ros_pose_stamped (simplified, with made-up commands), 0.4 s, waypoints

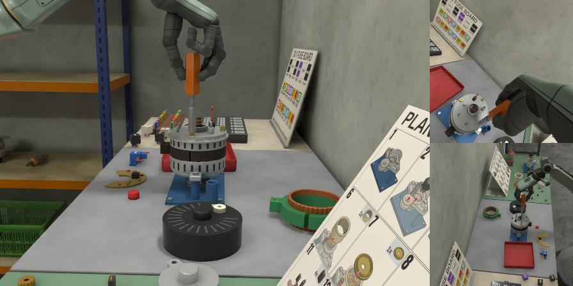R 570 -222 262, 0 -1 -100, 96 -27 1, 19, tips 21 37 148, 30 76 150, 7 74 149, -13 52 68. Base. Camera 237 -950 323, 45 86 -25, 89 -46 2
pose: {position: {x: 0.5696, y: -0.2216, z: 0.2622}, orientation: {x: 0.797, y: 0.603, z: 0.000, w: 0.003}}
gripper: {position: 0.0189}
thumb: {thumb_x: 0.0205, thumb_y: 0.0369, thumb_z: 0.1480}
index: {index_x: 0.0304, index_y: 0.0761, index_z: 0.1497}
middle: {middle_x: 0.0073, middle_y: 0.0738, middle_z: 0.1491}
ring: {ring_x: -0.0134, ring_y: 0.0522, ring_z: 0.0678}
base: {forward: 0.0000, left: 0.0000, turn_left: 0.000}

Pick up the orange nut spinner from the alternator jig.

pose: {position: {x: 0.5697, y: -0.2202, z: 0.2555}, orientation: {x: 0.644, y: 0.765, z: -0.002, w: 0.000}}
gripper: {position: 0.0040}
thumb: {thumb_x: 0.0238, thumb_y: 0.0648, thumb_z: 0.1380}
index: {index_x: 0.0281, index_y: 0.0600, index_z: 0.1445}
middle: {middle_x: 0.0070, middle_y: 0.0597, middle_z: 0.1427}
